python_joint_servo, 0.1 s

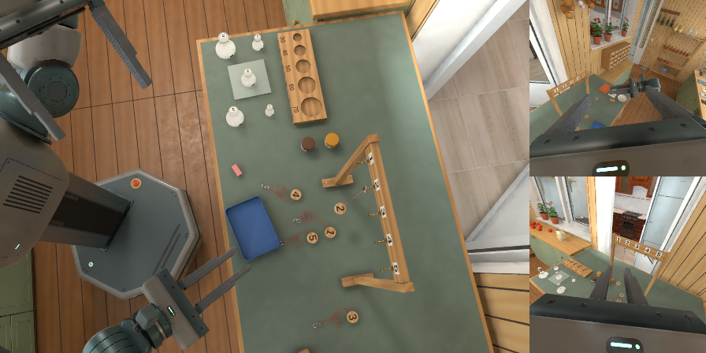R joints 57 14 -39 127 -126 78 21, 562 106 1316, 41 82 -39, 89 -46 -2, 30. L joints 26 115 49 139 -54 60 66, 317 220 1578, 78 -43 -45, -32 -90 31, 128. Torso joints 853. Camera 613 120 2104, -9 19 -98, 90 43 0
right.servo_j([0.992, 0.252, -0.674, 2.222, -2.200, 1.366, 0.362])
right.gripper.move(0.030)
left.servo_j([0.462, 2.002, 0.855, 2.419, -0.950, 1.049, 1.146])
left.gripper.move(0.128)
torso.move(0.853)

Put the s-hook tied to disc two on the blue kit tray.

right.servo_j([0.972, 0.120, -0.790, 2.125, -2.461, 1.370, 0.428])
left.servo_j([0.462, 2.001, 0.855, 2.419, -0.949, 1.048, 1.145])
